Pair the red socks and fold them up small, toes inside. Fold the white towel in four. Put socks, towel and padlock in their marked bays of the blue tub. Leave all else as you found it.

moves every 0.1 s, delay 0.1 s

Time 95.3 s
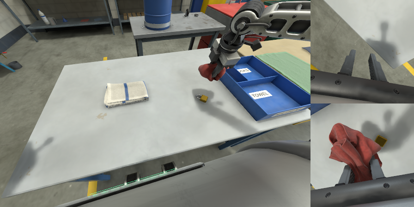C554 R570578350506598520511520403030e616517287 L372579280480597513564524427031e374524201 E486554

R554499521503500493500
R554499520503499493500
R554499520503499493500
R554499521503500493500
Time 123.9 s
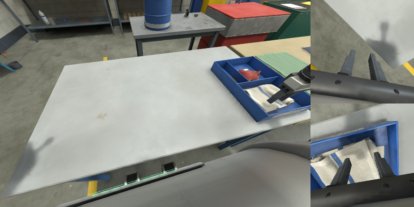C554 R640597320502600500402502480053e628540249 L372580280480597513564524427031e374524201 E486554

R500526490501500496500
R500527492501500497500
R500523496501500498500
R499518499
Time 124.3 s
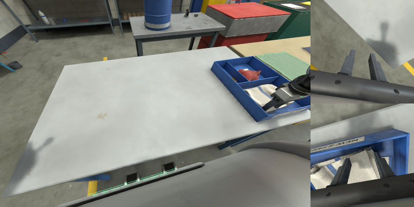C554 R639608317506600502402507480053e628541245 L372579280480597513564524427031e374524201 E486554

R500513500500500500488
R501507500
R502503500500500500490
R502503500499500500490
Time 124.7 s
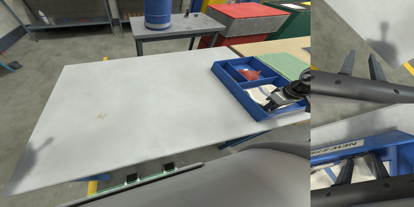C554 R640611317507600502402507480032e628541246 L372580280480597514564524427031e374524201 E486554

R503503500499500500490
R503502500500500500490
R503503499500500500490
R503503500499500500490
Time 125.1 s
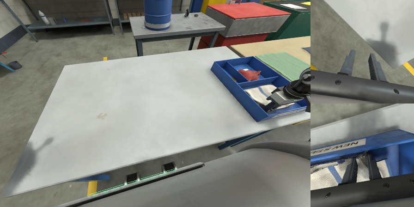C554 R641611318507600502402508480015e628540247 L372580280480597514564524427031e374524201 E486554

R503503500499500501492
R502503499499500501493
R501503499500500500494
R501503499500501500494
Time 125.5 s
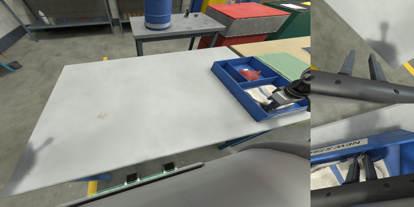C554 R641610318507600502402507479012e628540247 L372580280480597514564524427031e374524201 E486554

R501503499500501500494
hold
hold
hold
R500497500499500502500
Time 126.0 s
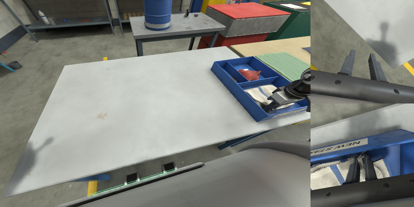C554 R641610318507600502402508479011e628540247 L372580280480597514564524427031e375524201 E486554

R499490502498500503500e500501503
R497483504498500505500e500500505
R494480506499501505500e500499506
R490487508499502506500e500497509
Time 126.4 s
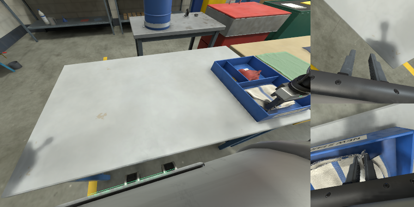C554 R640605319502600500402502479011e628540248 L372579280480597513564524427031e374524201 E486554

R487496509498503506500
R487502509499504505500
R488504507499503504500
R493503504500502503500
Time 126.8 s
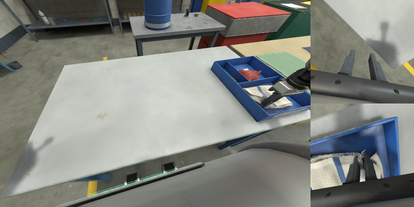C554 R635604323494600499401494484011e628538253 L372579280480597513564524427031e374524201 E486554

hold
hold
hold
hold
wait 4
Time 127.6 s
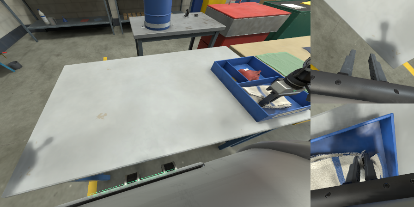C554 R634604323493600499401493485011e628538253 L372579280480597513564524427031e374524201 E486554

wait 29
R500502496500499499500
R500504491500498498500
R501508489500498498500
R501510490500498499500
R500511494500498500500
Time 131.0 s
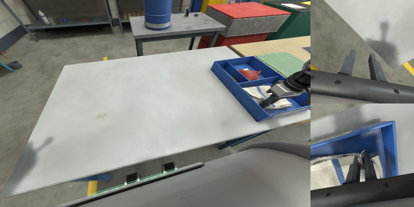C554 R634606320496600499402496482011e628539250 L372579280480597513564524427031e374524201 E486554

R499510497500498500510
R498505498500499500505
R498500498500499500515
R497497499500500500500
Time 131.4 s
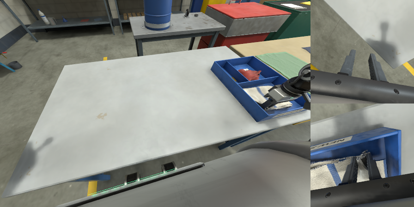C554 R634609319496600499402496480017e628539249 L372579280480597513564524427031e374524201 E486554

R496494499
R495485499
R495475499500500500505
R498463502
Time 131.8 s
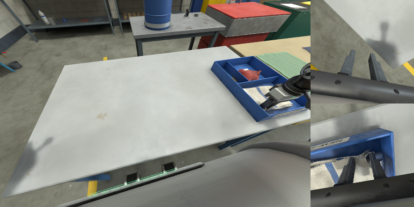C554 R632606318497600499402496480033e628540247 L372579280480597513564524427031e374524201 E486554

R503456506500500500522
R512460516500500499500
R519469524500500498510
R518480524500500498500
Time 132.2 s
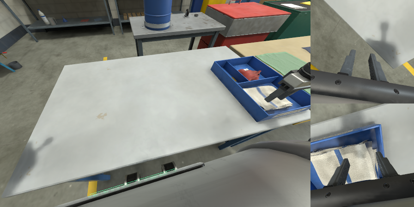C554 R635588322498600500402498480070e628536253 L372579280480597514564524427031e374524201 E486554

R513488517500500498500
R507494509
hold
hold
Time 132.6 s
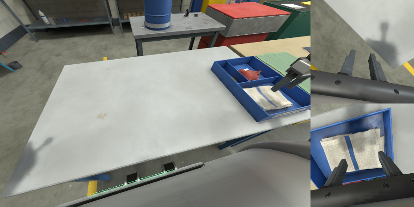C554 R640583329499600500402499480070e628533258 L372579280480597513564524427031e374524201 E486554

hold
R497495501501497499500
R493487503501494499500
R487477505502491499500
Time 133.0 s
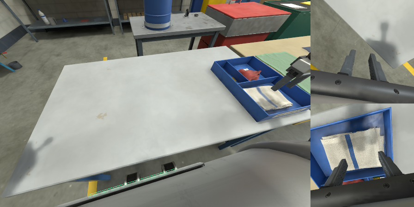C554 R638581329500600501403501476070e628533258 L372579280480597513564524427031e374524201 E486554

R482470506502488498500
R480465507503485498500
R478463508503484497500
R478462509502484497500
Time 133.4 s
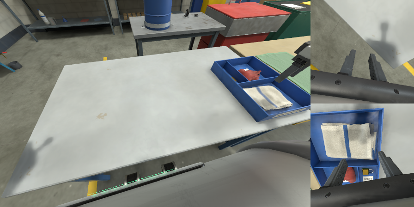C554 R630567332503600505410505457070e628531260 L372579280480597513564524427031e374524201 E486554

R478462508502485497500
R479464508502485497500
R482468507502487498500
R486476505501490498500
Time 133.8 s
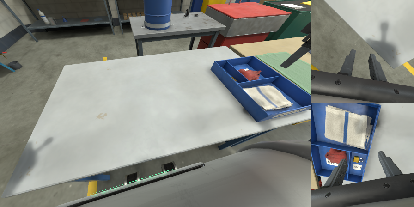C554 R622553335506599509421510440070e627529264 L372579280480597513564524427031e374524201 E486554

R491484503501493499500
R495492502
R499498501500499500500
hold
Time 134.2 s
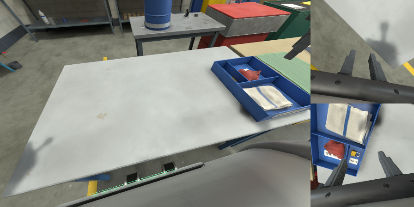C554 R619547336506599511426512434070e626526268 L372579280480597513564524427031e374524201 E486554

hold
hold
hold
hold
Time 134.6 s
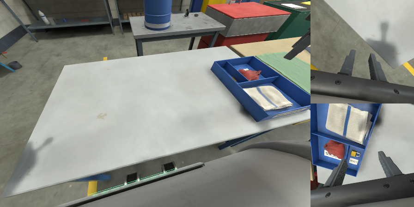C554 R619547336507599510426512434070e626526268 L372579280480597513564524427031e374524201 E486554

hold
hold
hold
hold
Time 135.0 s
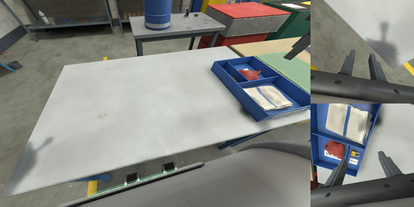C554 R619547336507599510426512434070e626526268 L372579280480597513564524427031e374524201 E486554

done
